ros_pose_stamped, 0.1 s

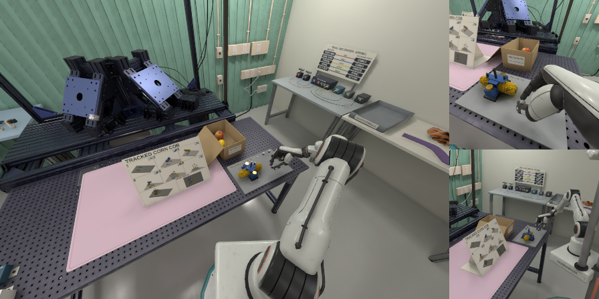R 637 -187 82, -21 49 -85, 86 50 8, 2, tips 22 51 176, 22 84 178, 9 64 89, -14 61 79, -31 60 72. Base. Camera 24 152 848, 71 -2 -71, -3 -100 0
pose: {position: {x: 0.6370, y: -0.1873, z: 0.0821}, orientation: {x: -0.472, y: -0.836, z: -0.170, w: 0.220}}
gripper: {position: 0.0016}
thumb: {thumb_x: 0.0221, thumb_y: 0.0511, thumb_z: 0.1761}
index: {index_x: 0.0225, index_y: 0.0841, index_z: 0.1777}
middle: {middle_x: 0.0093, middle_y: 0.0639, middle_z: 0.0887}
ring: {ring_x: -0.0140, ring_y: 0.0614, ring_z: 0.0792}
little: {little_x: -0.0312, little_y: 0.0597, little_z: 0.0722}
base: {forward: 0.0000, left: 0.0000, turn_left: 0.000}

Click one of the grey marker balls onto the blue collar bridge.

pose: {position: {x: 0.6343, y: -0.1747, z: 0.1066}, orientation: {x: -0.449, y: -0.864, z: -0.162, w: 0.162}}
gripper: {position: 0.0000}
thumb: {thumb_x: 0.0241, thumb_y: 0.0626, thumb_z: 0.1725}
index: {index_x: 0.0243, index_y: 0.0721, index_z: 0.1742}
middle: {middle_x: 0.0092, middle_y: 0.0637, middle_z: 0.0885}
ring: {ring_x: -0.0142, ring_y: 0.0619, ring_z: 0.0790}
little: {little_x: -0.0306, little_y: 0.0597, little_z: 0.0721}
base: {forward: 0.0000, left: 0.0001, turn_left: 0.000}
